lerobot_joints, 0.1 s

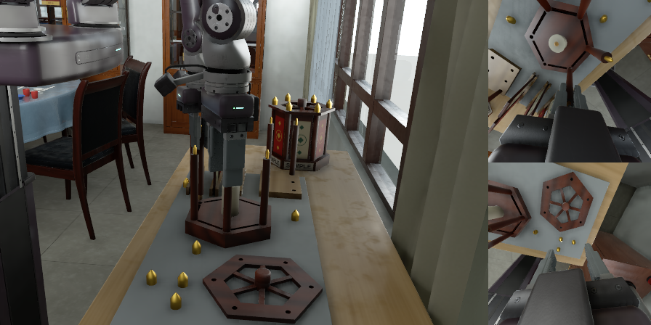R joints 14 41 13 106 0 20 -40, 431 -282 234, 1 0 -100, 44 -90 0, 58. L joints -31 30 42 96 -2 11 -26, 346 18 186, 1 0 -100, -86 -51 -1, 15. Torso joints 952. Base. Camera 497 -927 471, -5 94 -32, 100 7 4
{"right_j1.pos": 14.1, "right_j2.pos": 41.2, "right_j3.pos": 12.7, "right_j4.pos": 106.0, "right_j5.pos": 0.4, "right_j6.pos": 19.5, "right_j7.pos": -40.4, "right_grip.pos": 61, "left_j1.pos": -31.1, "left_j2.pos": 30.0, "left_j3.pos": 42.5, "left_j4.pos": 95.9, "left_j5.pos": -2.4, "left_j6.pos": 11.3, "left_j7.pos": -25.9, "left_grip.pos": 16, "t1.pos": 952.3, "forward.pos": 0.0, "left.pos": 0.0, "turn_left.pos": 0.0}

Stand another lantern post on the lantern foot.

{"right_j1.pos": 14.1, "right_j2.pos": 41.2, "right_j3.pos": 12.6, "right_j4.pos": 106.0, "right_j5.pos": 0.4, "right_j6.pos": 19.6, "right_j7.pos": -40.4, "right_grip.pos": 61, "left_j1.pos": -30.6, "left_j2.pos": 30.8, "left_j3.pos": 42.2, "left_j4.pos": 95.4, "left_j5.pos": -0.8, "left_j6.pos": 11.7, "left_j7.pos": -28.4, "left_grip.pos": 7, "t1.pos": 952.3, "forward.pos": 0.1, "left.pos": 0.0, "turn_left.pos": 0.0}
